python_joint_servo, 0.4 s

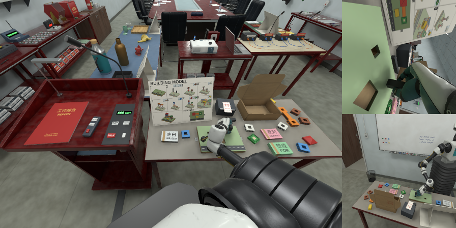R joints -21 37 92 -28 -69 40, 268 -594 60, -36 -67 -65, 86 -50 4, 6, tips 16 33 124, 15 62 125, 7 45 63, -10 43 55, -22 42 51. Torso joints 426. Base. Head -31 48. Camera 59 -44 729, 57 -35 -75, -52 -85 0
arm.servo_j([-0.360, 0.650, 1.611, -0.488, -1.202, 0.691])
arm.gripper.move(0.006)
arm.move_thumb(0.016, 0.033, 0.124)
arm.move_index(0.015, 0.062, 0.125)
arm.move_middle(0.007, 0.045, 0.063)
arm.move_ring(-0.010, 0.043, 0.055)
arm.move_little(-0.022, 0.042, 0.051)
torso.move(0.426)
base.move(0.000, 0.000, 0.000)
head.move(-0.550, 0.837)

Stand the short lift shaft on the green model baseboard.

arm.servo_j([-0.360, 0.650, 1.610, -0.488, -1.200, 0.691])
arm.gripper.move(0.014)
arm.move_thumb(0.016, 0.027, 0.125)
arm.move_index(0.016, 0.068, 0.126)
arm.move_little(-0.021, 0.042, 0.051)
head.move(-0.547, 0.838)
